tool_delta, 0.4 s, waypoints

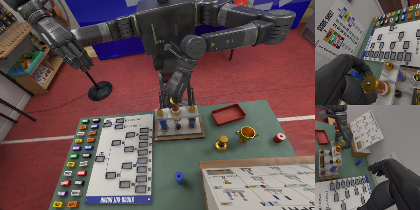R -320 271 431, 1 100 0, 76 0 -64, 96, tips 15 -12 123, 21 106 124, 4 106 125, -13 107 122, -28 104 102. L -20 496 381, 0 100 0, 71 0 71, 35, tips 15 -20 124, 24 -70 125, 6 -71 125, -10 -40 61, -21 -40 55. Base. Camera 1641, -15 80 59, 98 18 0

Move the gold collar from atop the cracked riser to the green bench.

R500500500 L496503468500500500485t502481496i499511498m499509498r500500497l500499497 B500500500
